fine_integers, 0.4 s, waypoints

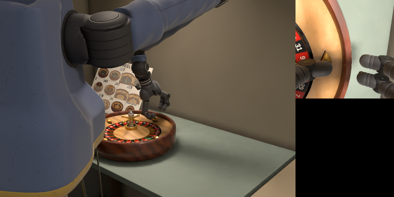R 757 -235 93, 32 -23 -92, 75 -53 40, 39, tips 0 -30 158, 15 32 161, -15 31 161. Base. Camera -891 -573 716, 93 22 -31, 22 -97 -3
75710,-23531,9254,24585,12652,2578,3899,0,-3033,15849,1517,3176,16064,-1517,3057,16068,0,0,0

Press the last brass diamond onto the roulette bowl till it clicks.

76157,-23822,7677,24543,12550,2646,3652,0,-2987,15838,1517,2884,15992,-1517,2962,16044,-8,12,3
